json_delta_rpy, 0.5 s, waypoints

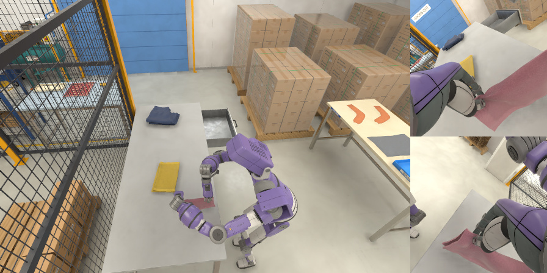R 354 -54 962, 0 -7 -100, 0 100 -7, 0, tips 15 42 123, 20 57 125, 5 56 124, -12 52 122. L 544 -54 950, -1 -7 -100, 0 100 -7, 1, tips 17 -43 122, 21 -60 125, 4 -57 125, -12 -53 121. Base. Camera 474 728 2262, -8 -73 -68, -99 11 1

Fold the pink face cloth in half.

{"right": {"position": {"x": 0.3, "y": 8.1, "z": -17.5}, "thumb": {"thumb_x": 3.8, "thumb_y": 26.0, "thumb_z": -13.1}, "index": {"index_x": -0.3, "index_y": -18.8, "index_z": -8.1}, "middle": {"middle_x": 0.3, "middle_y": -7.7, "middle_z": -3.4}, "ring": {"ring_x": 0.0, "ring_y": 0.2, "ring_z": -0.1}}, "left": {"position": {"x": 1.1, "y": 6.4, "z": -16.9}, "rotation": {"roll": -1.0, "pitch": -0.5, "yaw": 0.0}, "grip": 0.00, "thumb": {"thumb_x": 2.3, "thumb_y": -24.3, "thumb_z": -12.3}, "index": {"index_x": -1.4, "index_y": 18.7, "index_z": -7.7}, "middle": {"middle_x": 0.5, "middle_y": 7.7, "middle_z": -3.4}, "ring": {"ring_x": 0.0, "ring_y": 0.1, "ring_z": 0.0}}, "base": {"forward": 0.0, "left": -0.1, "turn_left": 0.0}}
